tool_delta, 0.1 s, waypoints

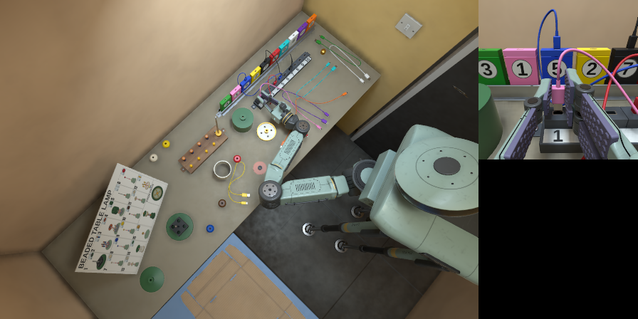R 128 1357 626, -71 9 70, 70 1 71, 16. Base. Camera 1440, 1 97 23, 100 -1 0

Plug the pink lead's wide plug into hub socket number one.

R496499499500501499484 B500500500
